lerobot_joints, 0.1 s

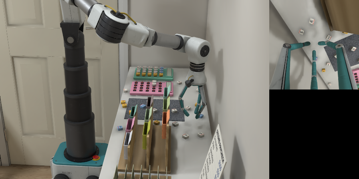R joints 64 51 -88 89 74 -72 -83, 581 -342 67, -1 0 -100, -55 83 1, 34, tips 0 -23 200, 20 12 200, -20 12 200. Torso joints 487. Base. Camera 465 -1842 853, -8 91 -41, 100 9 0
{"j1.pos": 64.2, "j2.pos": 50.9, "j3.pos": -87.9, "j4.pos": 88.7, "j5.pos": 73.6, "j6.pos": -72.1, "j7.pos": -83.5, "grip.pos": 19, "thumb_x.pos": 0.0, "thumb_y.pos": -23.2, "thumb_z.pos": 199.7, "index_x.pos": 20.3, "index_y.pos": 12.0, "index_z.pos": 199.9, "middle_x.pos": -20.5, "middle_y.pos": 11.7, "middle_z.pos": 199.5, "t1.pos": 487.5, "forward.pos": 0.0, "left.pos": 0.0, "turn_left.pos": 0.0}

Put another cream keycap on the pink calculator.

{"j1.pos": 63.2, "j2.pos": 49.4, "j3.pos": -86.5, "j4.pos": 77.2, "j5.pos": 75.6, "j6.pos": -69.8, "j7.pos": -83.7, "grip.pos": 20, "thumb_x.pos": 0.0, "thumb_y.pos": -23.3, "thumb_z.pos": 199.7, "index_x.pos": 20.3, "index_y.pos": 12.1, "index_z.pos": 199.8, "middle_x.pos": -20.5, "middle_y.pos": 11.5, "middle_z.pos": 199.7, "t1.pos": 487.5, "forward.pos": 0.1, "left.pos": 0.0, "turn_left.pos": 0.0}
